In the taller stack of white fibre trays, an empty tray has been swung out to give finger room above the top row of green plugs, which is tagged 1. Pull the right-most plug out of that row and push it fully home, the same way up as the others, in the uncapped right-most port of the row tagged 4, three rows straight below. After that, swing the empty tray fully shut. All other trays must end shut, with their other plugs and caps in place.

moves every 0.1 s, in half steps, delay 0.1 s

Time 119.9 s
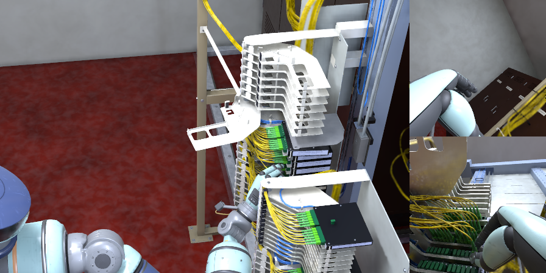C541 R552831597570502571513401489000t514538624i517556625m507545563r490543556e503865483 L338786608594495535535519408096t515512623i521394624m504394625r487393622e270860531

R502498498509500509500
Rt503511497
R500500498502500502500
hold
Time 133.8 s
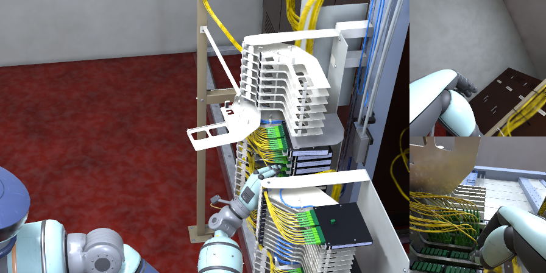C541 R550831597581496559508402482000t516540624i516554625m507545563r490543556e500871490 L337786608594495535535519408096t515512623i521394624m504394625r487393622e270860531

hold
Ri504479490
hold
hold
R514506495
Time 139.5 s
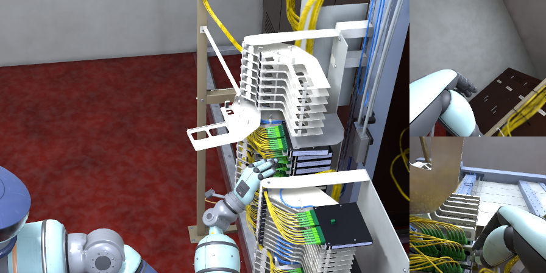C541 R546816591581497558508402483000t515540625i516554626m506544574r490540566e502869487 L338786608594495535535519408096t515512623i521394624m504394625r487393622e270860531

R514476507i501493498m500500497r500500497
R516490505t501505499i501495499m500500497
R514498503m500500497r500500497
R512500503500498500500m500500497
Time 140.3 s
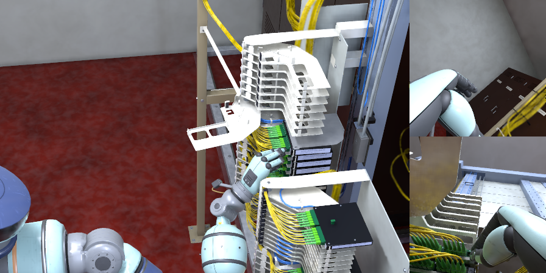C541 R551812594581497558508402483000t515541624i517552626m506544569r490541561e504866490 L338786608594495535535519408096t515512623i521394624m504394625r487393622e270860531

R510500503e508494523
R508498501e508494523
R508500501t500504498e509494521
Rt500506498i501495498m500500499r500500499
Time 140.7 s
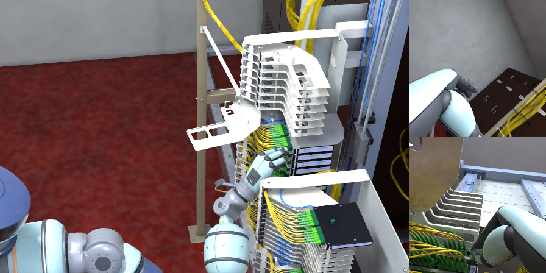C541 R553812595581497558508402484000t515541624i517552626m506544569r490541561e505866490 L338786608594495535535519408096t515512623i521394624m504394625r487393622e270860531

Rm500500498
Rr500500498
Rt501505498
R504500498r500501499
R493502491
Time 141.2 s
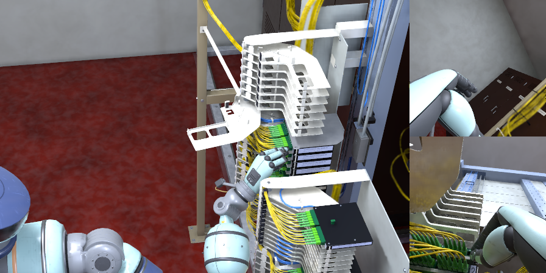C541 R553812595581497558508402484000t515541624i517552625m506544567r490541559e505865490 L338786608594495535535519408096t515512623i521394624m504394625r487393622e270860531

R473506484
R449512480t500503499i500497499r500500501
R431520479m500500501e484518499
R417526484r500499501e482520505
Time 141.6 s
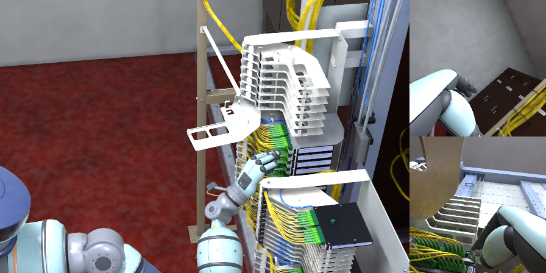C541 R543815592581497558508402484000t515541624i517552625m506544567r490542559e501869487 L338786608594495535535519408096t515512623i521394624m504394625r487393622e270860531

R412528494i501497499e481524519
R407520510e483526541
R404512523e486526561
R408504532e483524575
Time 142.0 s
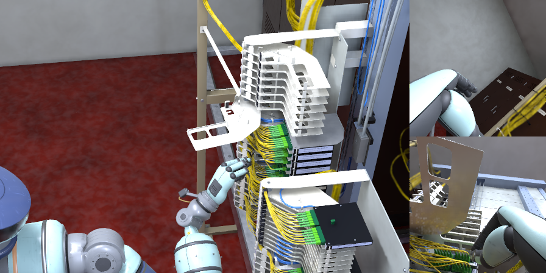C541 R522820594582497558508402483000t515541624i517552626m506544568r490541560e497875491 L338786608594495535535519408096t515512623i521394624m504394625r487393622e270860531

R409502534e478526583
R409500536e472526586
R409500538i500497499e462528590
R411494542e453526595
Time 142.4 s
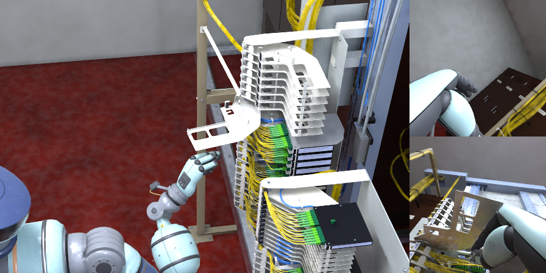C541 R502820602582497557509402483000t515541624i517552626m506544568r490541560e490880506 L338786608594495535535519408096t515512623i521394624m504394625r487393622e270860531

R415488546498498502500e445524598
R418480550498498504500e439518604
R427468547498498504500
R454452531
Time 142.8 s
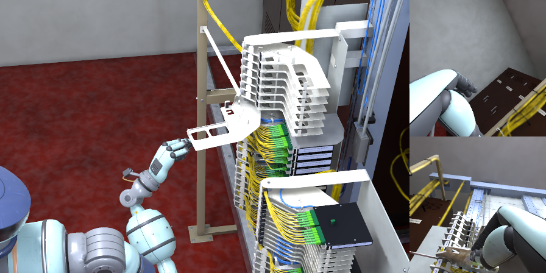C541 R484816613582500558511402485000t515541624i517552626m506544568r490541560e478884526 L338786608594495535535519408096t515512623i521394624m504394625r487393622e270860531

R481440513498498502500
R496444502498498502500
R502456496t500503499
R502476496500500502500
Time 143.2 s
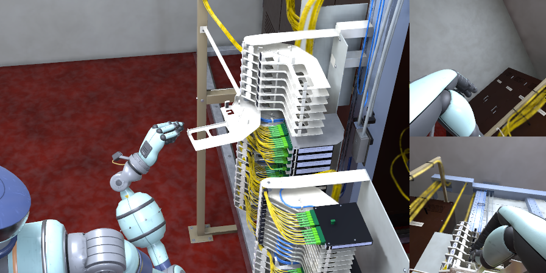C541 R482805615581502558512402486000t515541624i517552626m506544568r490541560e475882536 L338786608594495535535519408096t515512623i521394624m504394625r487393622e270860531

hold
Ri500498499
hold
R504498494
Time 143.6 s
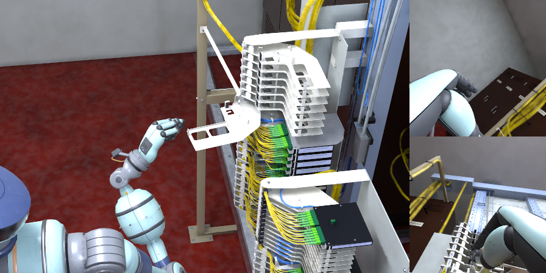C541 R482804615581503558513402486000t515541624i517553625m506544568r490541560e474882537 L338786608594495535535519408096t515512623i521394624m504394625r487393622e270860531

R515500487
R528502478e521496485
R534502472e528494478
R536500468i501497499
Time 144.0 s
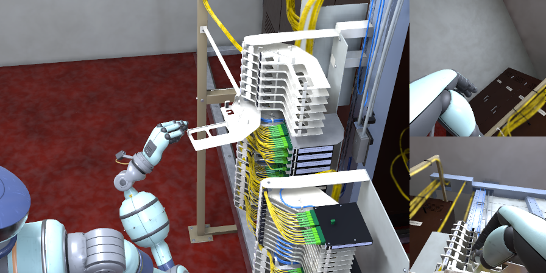C541 R486805612581503558513402486000t515541624i517553625m506544568r490541560e479881532 L338786608594495535535519408096t515512623i521394624m504394625r487393622e270860531

R541498463
R549500457
R558500452
R564500450
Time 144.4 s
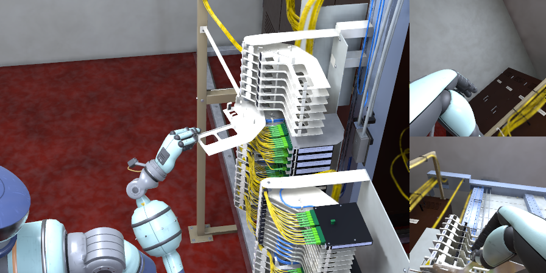C541 R497805603581502558513402486000t515541624i517553625m506544568r490541560e487881520 L338786608594495535535519408096t515512623i521394624m504394625r487393622e270860531

R567500453e532488448
R569498459e530486450
R573500465e521488457
R576500471e517490463
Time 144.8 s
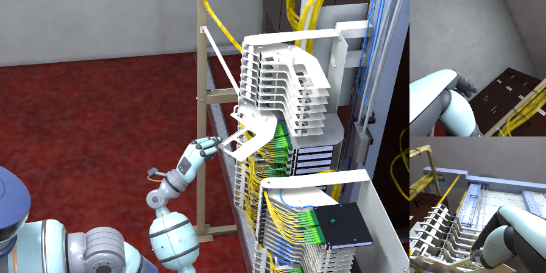C541 R512805595581502558513402486000t515541624i517553625m506544568r490541560e493878505 L338786608594495535535519408096t515512623i521394624m504394625r487393622e270860531

R576500477e516488473
R577498481e515488481
R579500489e515488491
R581500496e514486501
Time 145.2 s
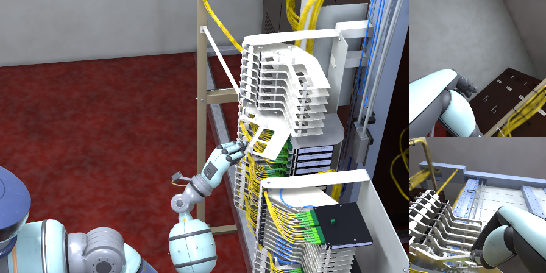C541 R529805591581502558513402486000t515541624i517553625m506544568r490541560e496876497 L338786608594495535535519408096t515512623i521394624m504394625r487393622e270860531

R578498499e515484509
R578498505e519484517
R568500509e518484523
R555500512
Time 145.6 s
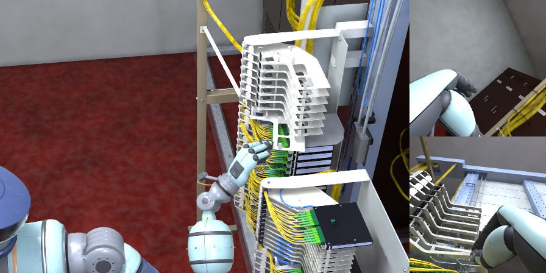C541 R545804593581502558513402486000t515541624i517553625m506544568r490541560e499873496 L338786608594495535535519408096t515512623i521394624m504394625r487393622e270860531

R543498511
R532498508
R524498506t500504499i500496499
R516498503
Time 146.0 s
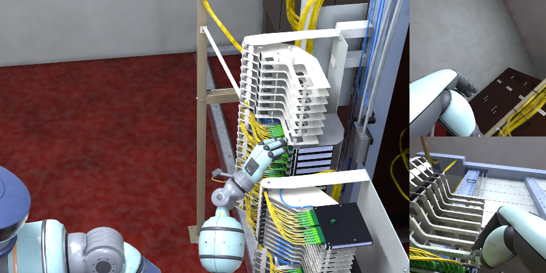C541 R553804596581502558512402486000t515541624i517553625m506544568r490541560e501872499 L338786608594495535535519408096t515512623i521394624m504394625r487393622e270860531

R508498501
hold
Rt501504499
R500500496t501505499i501495498
Rt501506499i501494498
R502500498m500500499
R504498498t500505499i500495499
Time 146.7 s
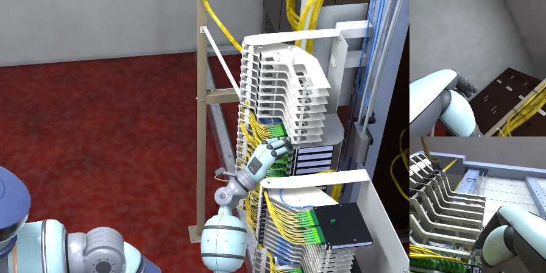C541 R554804596581502558513402486000t515542624i517553625m506544568r490541560e501871499 L338786608594495535535519408096t515512623i521394624m504394625r487393622e270860531

R506498498t500504499i500496499m501500500
R508500499m500500501
R506500498t501506498i501493498
hold
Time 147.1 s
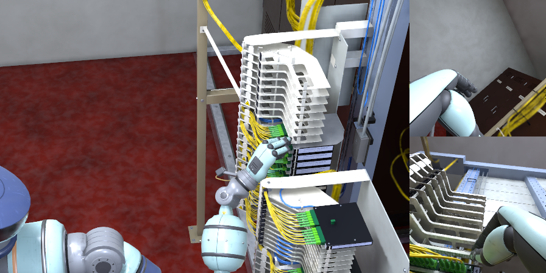C541 R554804596581502558512402486000t515542625i516553626m507544568r490541560e501871500 L337786608594495535535519408096t515512623i521394624m504394625r487393622e270860531

Rm500500499
Rt501507498i501493498r500501499
R504500496t501507498
R493500491t500501499i500499499m500500501r500500501e505494508
R479500484t500491500i499509500m500500505r500499504
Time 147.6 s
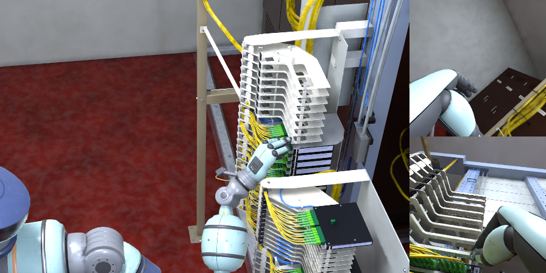C541 R554804596581502558512402486000t515541625i516552626m506544567r490542559e501871499 L338786608594495535535519408096t515512623i521394624m504394625r487393622e270860531

R463502479t500484500i498517500m500500506r500498507
R450504472t501485500m500500506r500499505
R438512470t500490500m500500502e483518489
R434522469m500500501r500500501e477520486
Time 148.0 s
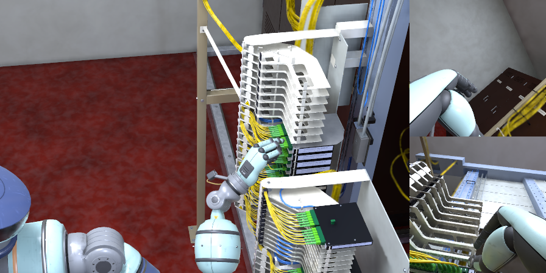C541 R545805592581502558513402486013t515527625i515567626m506544574r490540565e497874494 L338786608594495535535519408096t515512623i521394624m504394625r487393622e270860531

R436528471e471524490
R442526474m500500501e470522494
R453522481e476518498
R465516486e484514505
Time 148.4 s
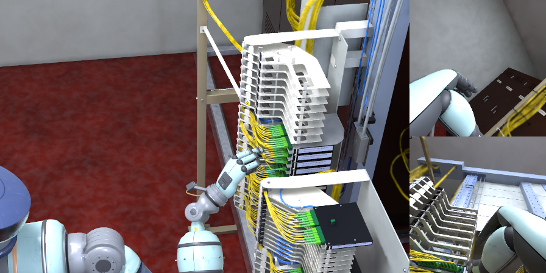C541 R531811587581502558513402486017t515525625i515569626m506544574r490540566e490879489 L338786608594495535535519408096t515512623i521394624m504394625r487393622e270860531

R481510491
R490506493
hold
R500500496
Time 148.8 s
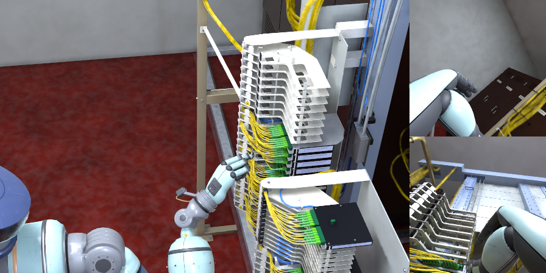C541 R527813585581502558513402486017t515524625i515569626m506544575r490540566e488881488 L338786608594495535535519408096t515512623i521394624m504394625r487393622e270860531

hold
hold
hold
hold
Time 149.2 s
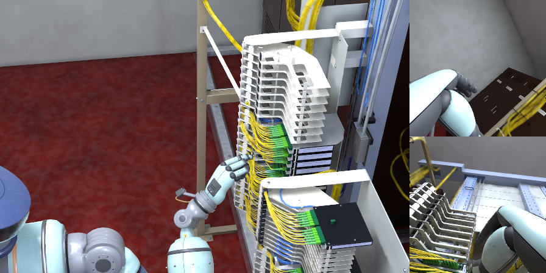C541 R527813585581502558513402486017t515524625i515569626m506544575r490540566e488881487 L338786608594495535535519408096t515512623i521394624m504394625r487393622e270860531

hold
hold
hold
hold
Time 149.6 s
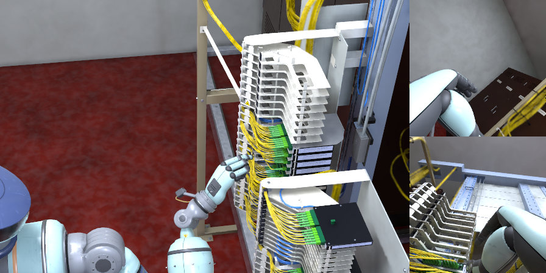C541 R527813585581502558513402486017t515524625i515569626m506544575r490540566e488881487 L338786608594495535535519408096t515512623i521394624m504394625r487393622e270860531

done
